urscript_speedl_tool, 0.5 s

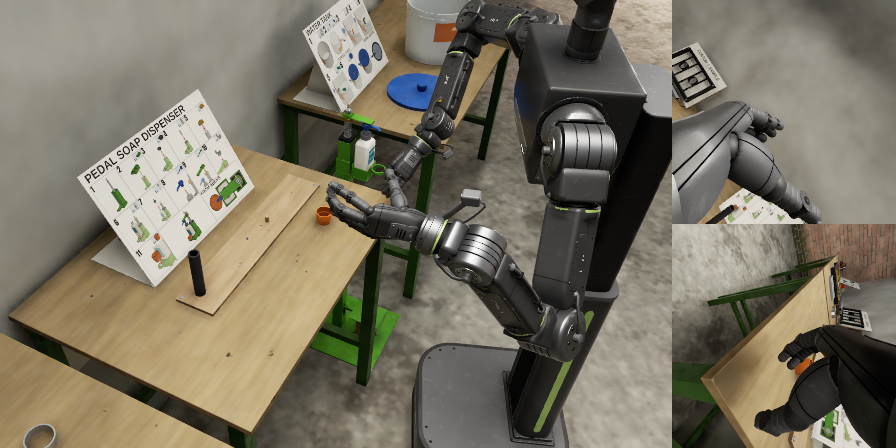R 172 1031 1307, -51 84 18, -34 0 -94, 57, tips 13 4 104, 20 74 105, 5 74 105, -8 34 55, -18 33 50. L 55 584 748, -46 -16 87, 88 6 48, 81, tips 13 10 103, 18 -89 104, 3 -89 105, -11 -90 102, -24 -88 86. Base. Camera 1934, 2 67 74, 100 -3 0

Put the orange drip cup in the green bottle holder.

speedl(in_tool([-0.131, 0.173, 0.046, -0.06, 0.00, -0.10]), a=5) # right
rq_move(74) # right
set_thumb([0.000, 0.000, 0.000]) # right
set_index([0.000, 0.000, 0.000]) # right
set_middle([0.000, 0.000, 0.000]) # right
set_ring([0.000, 0.000, 0.000]) # right
set_little([0.000, 0.000, 0.000]) # right
speedl(in_tool([0.000, -0.001, 0.000, 0.00, 0.00, 0.00]), a=5) # left
rq_move(0) # left
set_thumb([0.000, 0.000, 0.000]) # left
set_index([0.000, 0.000, 0.000]) # left
set_middle([0.000, 0.000, 0.000]) # left
set_ring([0.000, 0.000, 0.000]) # left
set_little([0.000, 0.000, 0.000]) # left
set_base([0.000, 0.000, 0.000])
